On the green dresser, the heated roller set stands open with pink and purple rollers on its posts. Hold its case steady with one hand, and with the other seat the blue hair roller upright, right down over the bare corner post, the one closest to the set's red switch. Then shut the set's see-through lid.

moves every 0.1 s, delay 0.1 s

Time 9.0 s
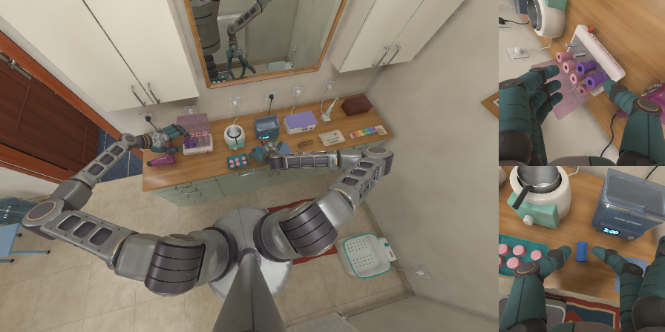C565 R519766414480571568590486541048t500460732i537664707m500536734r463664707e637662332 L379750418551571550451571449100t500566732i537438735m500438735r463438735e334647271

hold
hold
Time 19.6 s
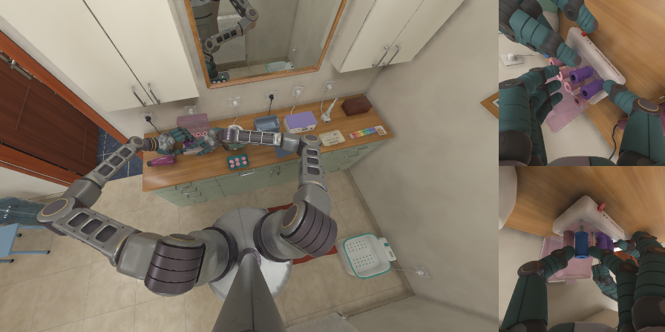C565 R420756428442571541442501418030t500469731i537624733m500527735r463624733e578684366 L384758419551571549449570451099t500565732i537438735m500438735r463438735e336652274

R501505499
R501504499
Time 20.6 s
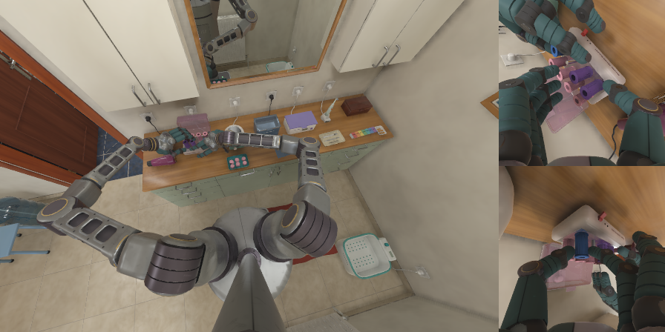C565 R420762428442571541442501418030t500469731i537624733m500527734r463624733e577687364 L384758419551571549449570451099t500565732i537438735m500438735r463438735e336652274

R501498499t500509497m500486495 L501498499500500500500
Rt500510497m500484495
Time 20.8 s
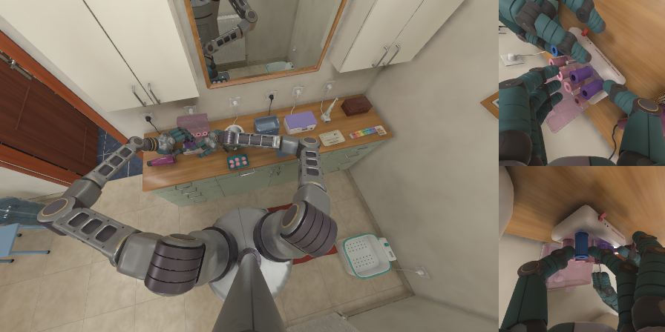C565 R420762428442570541442501418029t500469731i537624733m500526734r463624733e577687364 L384758419550571549449570451099t500566732i537438735m500438735r463438735e336652274

hold
hold
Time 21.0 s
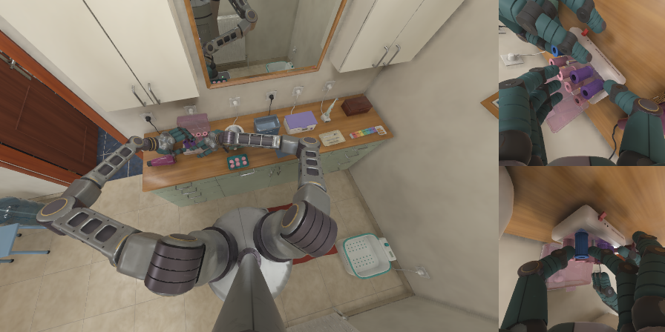C565 R420762428442571541442501418029t500469731i537624733m500526734r463624733e577687364 L384758419551571549449570451100t500567732i537438735m500438735r463438735e336652274

hold
Lt500503501
Rt500508498m500488496
Rt500503499m500495498
Rt500499500m500501500
Rt500499500m500501500 Lt500503500
Rt500498500m500501500
Rt500498500m500502500 Lt500502500
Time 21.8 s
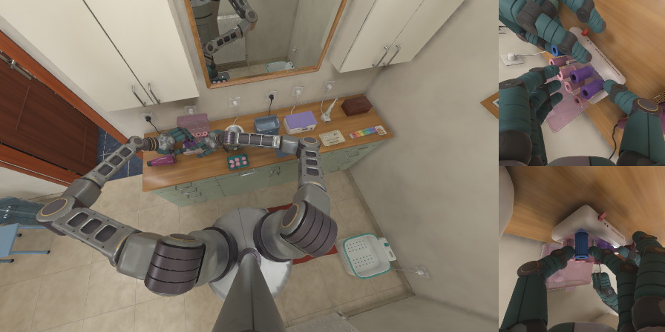C565 R421762428443571541442501418034t500466732i537624733m500529735r463624733e577687364 L384758419550571549449570451100t500566732i537438735m500438735r463438735e336652274

Rt500495500i500505498m500506500r500505498
Rt500494500i500522488m500507500r500522488
Rt500497500i500522488m500505500r500522488
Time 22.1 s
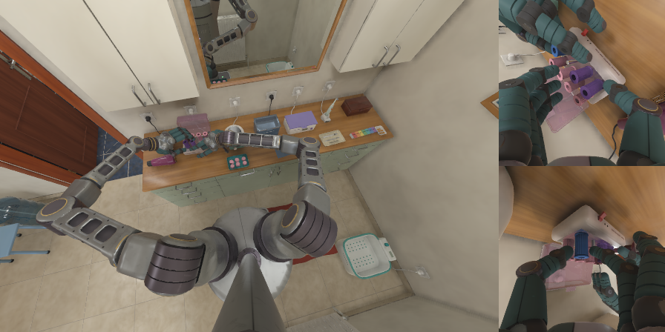C565 R421762428443571541442501418039t500464732i537627731m500532735r463627731e577687364 L384758419550571549449570451100t500566732i537438735m500438735r463438735e336652274

Ri500522486r500522486 Lt500502500
R502497499i500520485r500519486
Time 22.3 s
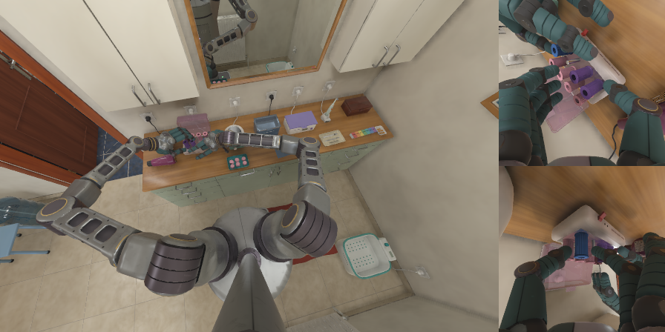C565 R421762428443571541442501418045t500462732i537645722m500535735r463645722e577687364 L384758419550571549449570451100t500566732i537438735m500438735r463438735e336652274

R504491498i500516488r500516488
R508483496t500499500i500510492m500501500r500510491 L501497499t500499500i500502500m500502500r500502500
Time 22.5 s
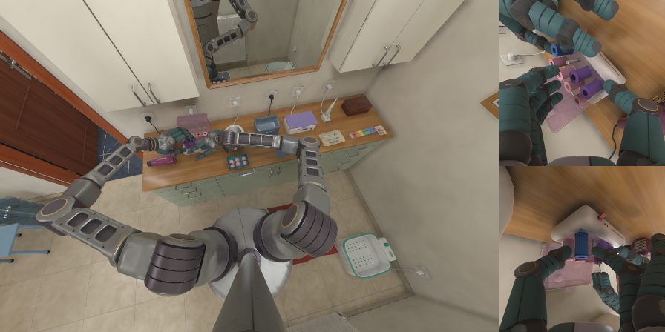C565 R421761428443571541442501418045t500462732i537659711m500535735r463659711e578686364 L384758419550571549449570451099t500566732i537438735m500438735r463438735e336652274

R511475494i500504496r500505496 L502480496t500493500i500508500m500508500r500508500
R514470494t500498500m500502500 L503461494500499500500t500488500i500512500m500512500r500512500
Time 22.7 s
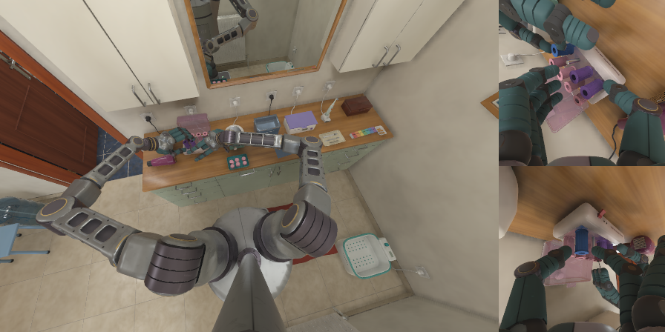C565 R423758427442571541442501418046t500462732i537663708m500535735r463662708e579686364 L384758419551571549449570450098t500566732i537439735m500439735r463439735e336652274

R525466495t500493500i500501499m500507500r500501499 L504455496500494500500t500488500i500512500m500512500r500512500
R538465496t500498500m500502500 L506464501500489500500t500488500i500512500m500512500r500512500
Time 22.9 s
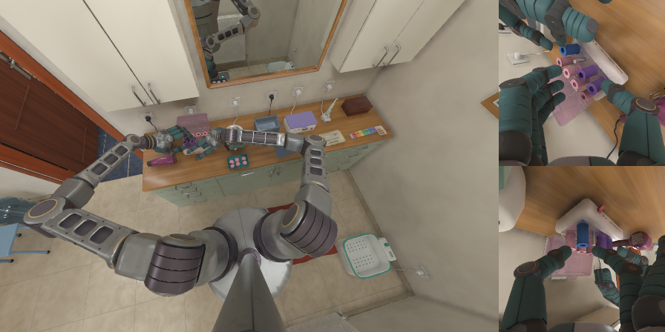C565 R426751426442570542442501418048t500461732i537663707m500537735r463664707e583683364 L384748418549571550450570450083t500558732i537447735m500447735r463447735e335646272

R546467499t500494500m500506500r500501498 L507476506500485500500t500488500i500512500m500512500r500512500
R548469500t500498500m500502500r500505495e541473491 L507483509501484500500t500488500i500513500m500513500r500513500
